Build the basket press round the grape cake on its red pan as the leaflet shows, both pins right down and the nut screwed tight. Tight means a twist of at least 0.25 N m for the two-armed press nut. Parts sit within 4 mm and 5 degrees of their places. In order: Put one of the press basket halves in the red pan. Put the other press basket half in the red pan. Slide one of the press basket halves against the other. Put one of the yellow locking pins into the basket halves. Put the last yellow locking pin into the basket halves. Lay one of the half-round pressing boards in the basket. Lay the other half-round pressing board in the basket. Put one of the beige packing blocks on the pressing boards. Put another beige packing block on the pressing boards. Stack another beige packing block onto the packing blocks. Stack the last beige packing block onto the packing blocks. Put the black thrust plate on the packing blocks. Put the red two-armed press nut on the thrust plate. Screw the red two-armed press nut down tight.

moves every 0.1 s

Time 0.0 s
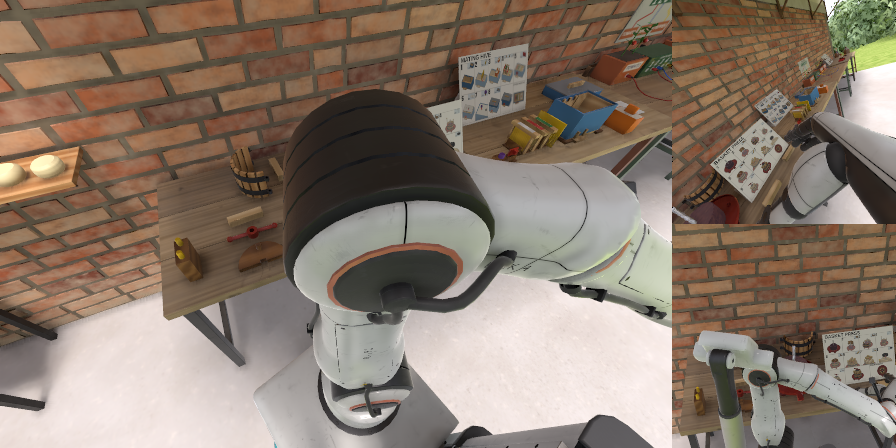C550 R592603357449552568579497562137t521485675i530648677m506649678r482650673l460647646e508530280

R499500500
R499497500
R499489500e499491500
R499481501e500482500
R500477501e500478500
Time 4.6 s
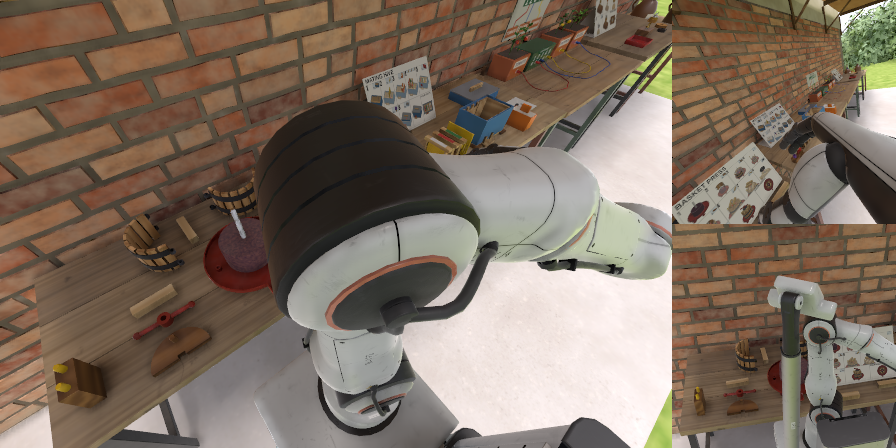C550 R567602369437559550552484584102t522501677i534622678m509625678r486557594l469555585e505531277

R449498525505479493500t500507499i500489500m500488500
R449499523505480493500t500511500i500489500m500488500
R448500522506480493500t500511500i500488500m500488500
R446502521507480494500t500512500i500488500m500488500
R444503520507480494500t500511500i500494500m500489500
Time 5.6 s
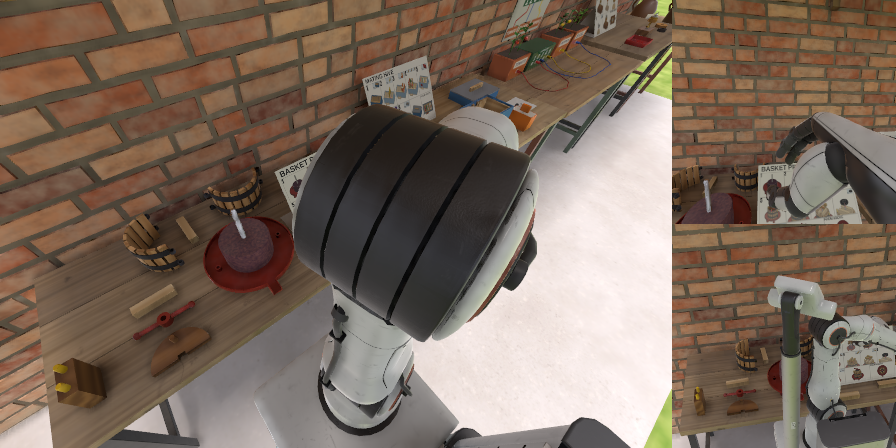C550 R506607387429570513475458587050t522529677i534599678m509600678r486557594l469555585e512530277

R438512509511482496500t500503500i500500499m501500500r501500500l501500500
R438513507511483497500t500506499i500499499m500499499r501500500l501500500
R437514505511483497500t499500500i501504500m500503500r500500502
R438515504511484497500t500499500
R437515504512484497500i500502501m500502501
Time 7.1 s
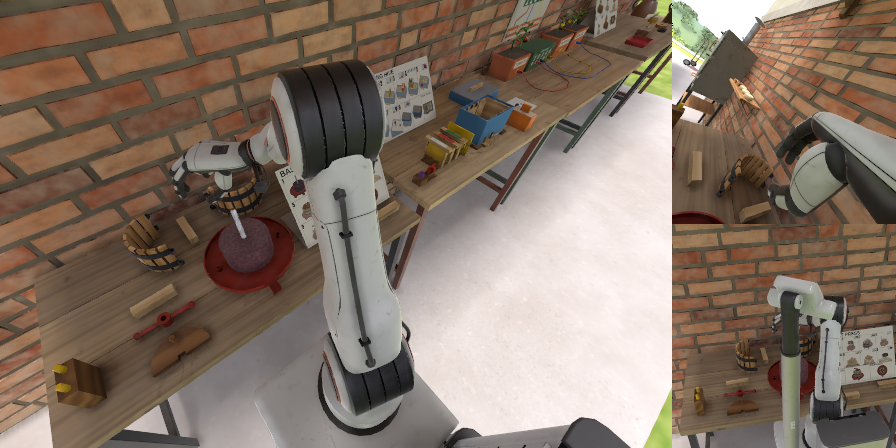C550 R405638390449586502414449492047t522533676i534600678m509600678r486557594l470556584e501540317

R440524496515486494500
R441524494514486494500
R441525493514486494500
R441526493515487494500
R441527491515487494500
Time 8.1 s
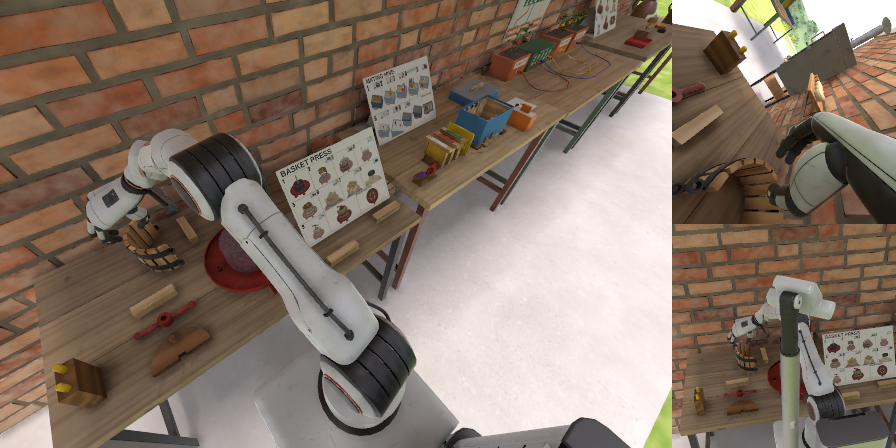C550 R344669382468591527425493434047t522533676i534600678m509600678r486557594l470556584e461568328

R469517493510494499500
R479511495507496499500
R491504498
hold
hold
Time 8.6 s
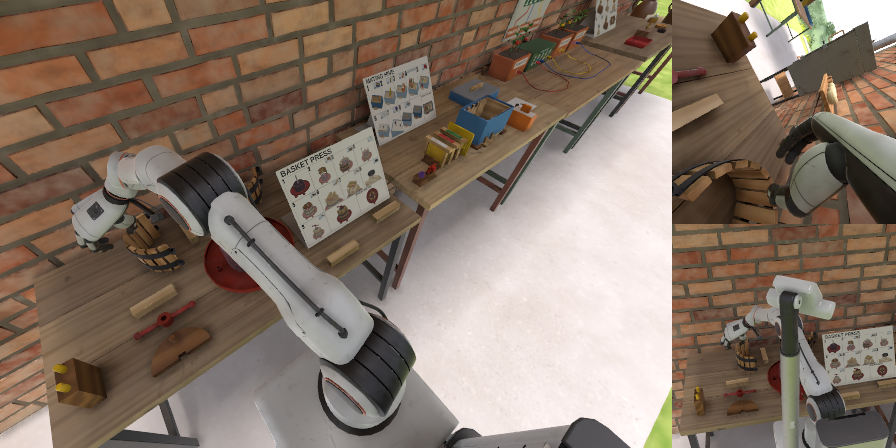C550 R336673380468589533429500430047t522533676i534600678m509600678r486557594l470556584e454575327

hold
hold
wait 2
R503498500
hold
hold
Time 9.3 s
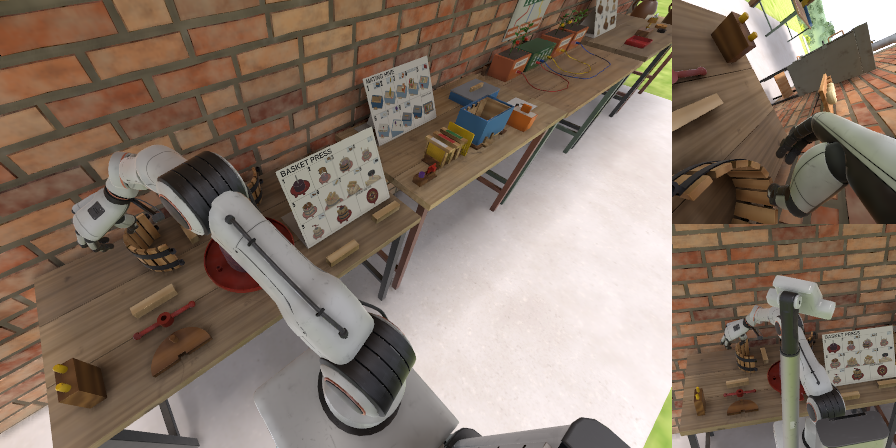C550 R337673380467588533429500430047t522533676i534600678m509600678r486557594l470556584e454575327

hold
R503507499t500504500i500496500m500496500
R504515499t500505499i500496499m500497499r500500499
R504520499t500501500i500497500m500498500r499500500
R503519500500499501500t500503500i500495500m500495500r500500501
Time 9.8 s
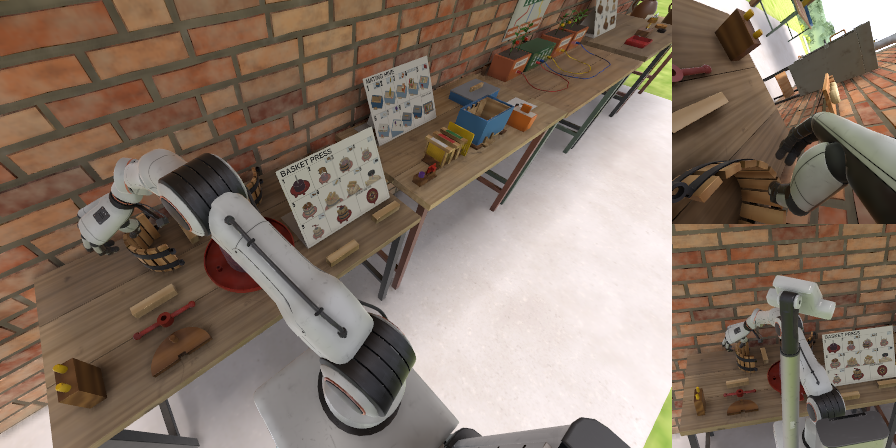C550 R337679380468589533429500430039t522536676i534596678m509597678r486557593l470555584e454577328

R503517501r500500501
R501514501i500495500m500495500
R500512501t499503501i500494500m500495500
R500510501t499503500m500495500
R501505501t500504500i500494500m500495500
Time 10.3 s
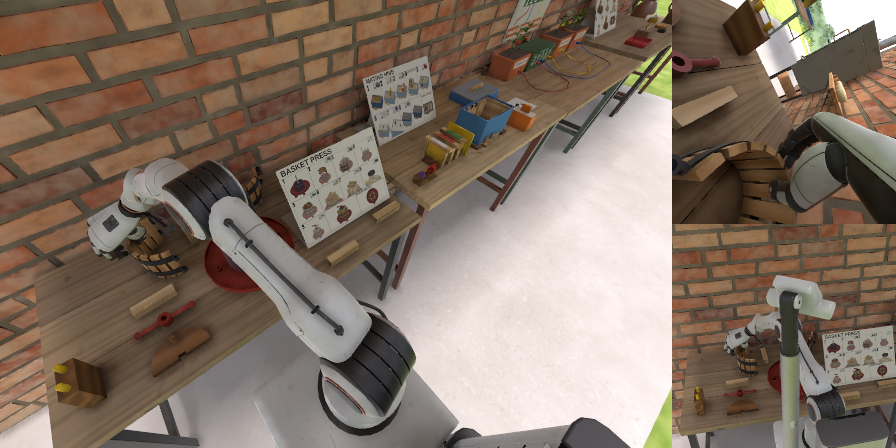C550 R337686381467588533429500429030t521539677i534590678m509591678r486557594l470555584e452581330

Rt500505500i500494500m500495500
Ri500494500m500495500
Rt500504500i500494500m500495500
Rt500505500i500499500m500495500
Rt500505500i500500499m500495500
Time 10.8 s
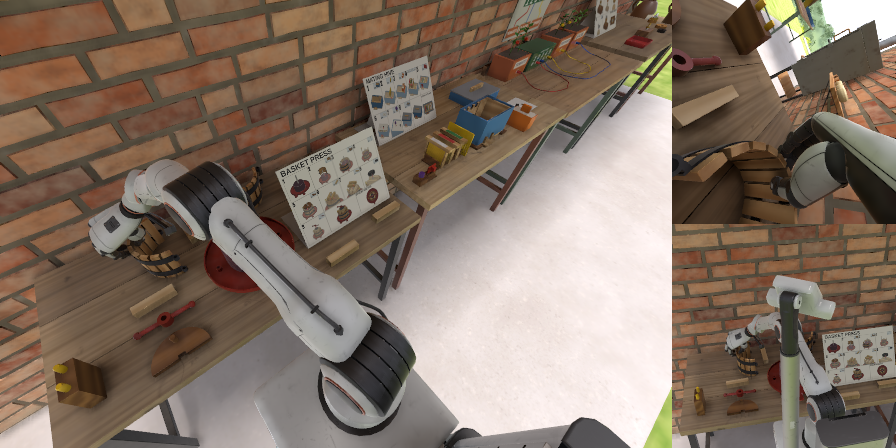C550 R337687381467588533429500429016t521545677i534583679m509582678r486557594l470555584e452582330

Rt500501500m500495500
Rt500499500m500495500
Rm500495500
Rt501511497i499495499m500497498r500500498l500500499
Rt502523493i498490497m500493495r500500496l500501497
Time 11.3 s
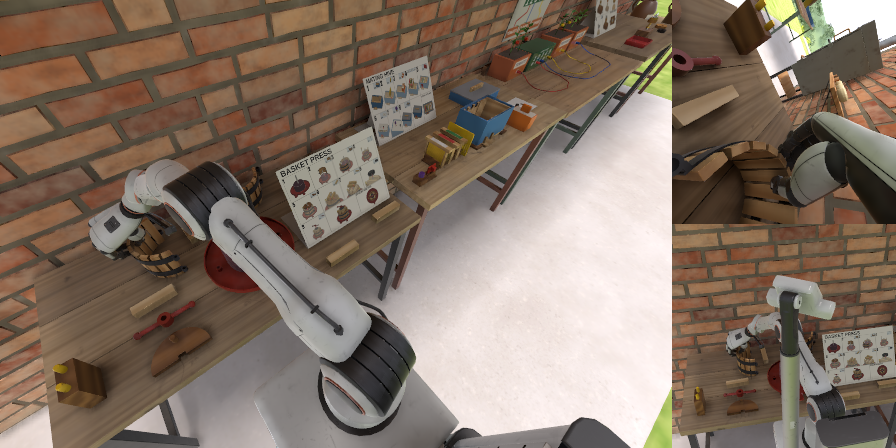C550 R337688381467588533429500429012t522546677i534584678m509575678r486557594l470555584e452582330

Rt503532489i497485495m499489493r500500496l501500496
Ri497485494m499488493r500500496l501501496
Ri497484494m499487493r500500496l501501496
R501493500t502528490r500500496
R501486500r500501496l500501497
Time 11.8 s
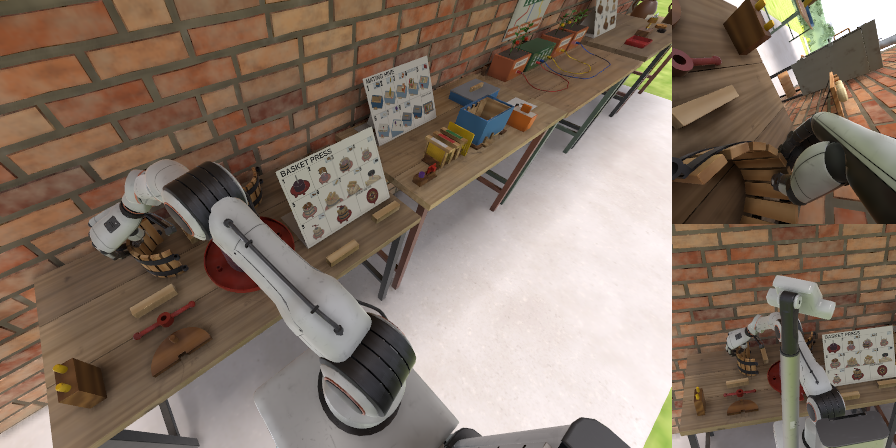C550 R337687381467588533429500430008t522550676i534583678m510576677r486557587l470557578e452582330

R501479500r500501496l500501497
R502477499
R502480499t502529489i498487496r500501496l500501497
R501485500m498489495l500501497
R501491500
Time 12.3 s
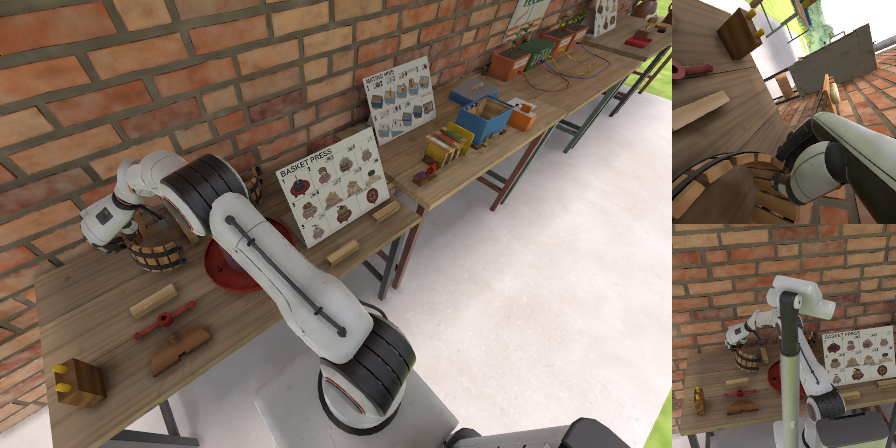C550 R337678381466588533429499429008t522549677i534580678m510575676r486558582l469559574e454577328

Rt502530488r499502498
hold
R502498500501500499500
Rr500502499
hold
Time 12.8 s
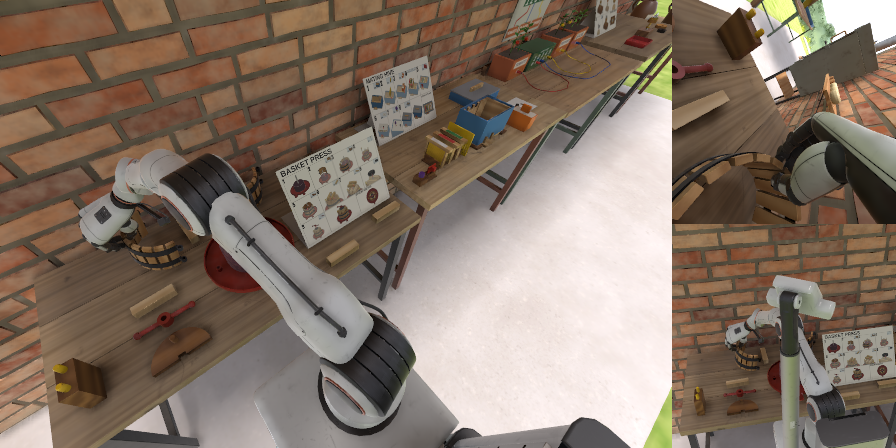C550 R337678381467588533429500429007t522549677i534581678m509575676r486560580l469559573e454577328

R502496500500501500500
R504494502500503499500
R507492505500506498500
R510488509499510497500t501530489i497488495m499490496
R514486512499514496500
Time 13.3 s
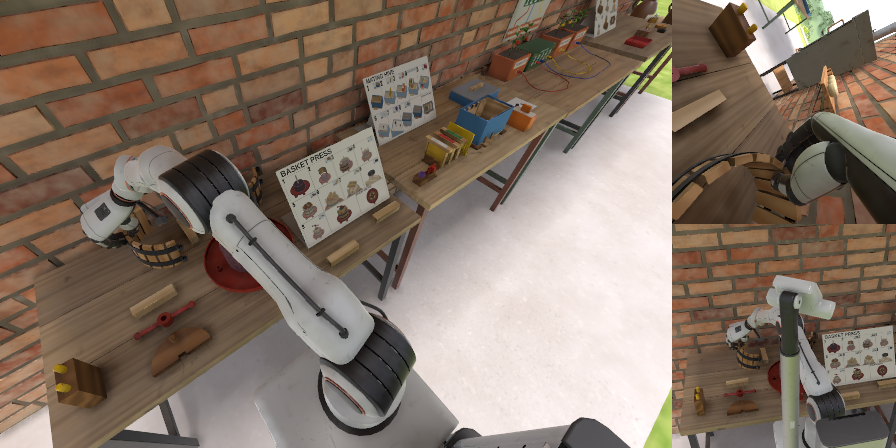C550 R340675383472589535423501436008t522549677i534581678m509575676r486561580l469559572e455574327

R516483515500516495500
R518483515500517495500
R520482516500518496500
R522483515500518496500
R523484516500518497500
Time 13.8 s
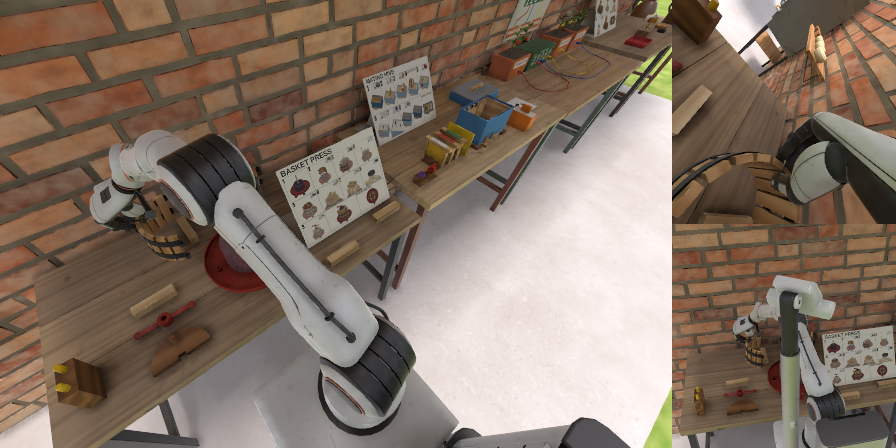C550 R350668392491591539407506464008t522549677i533581678m509575676r486561580l469559572e460565324

R524485516500519497500
R526487516500519497500
R526487515500518498500
R528489515499518498500
R529490514499518497500
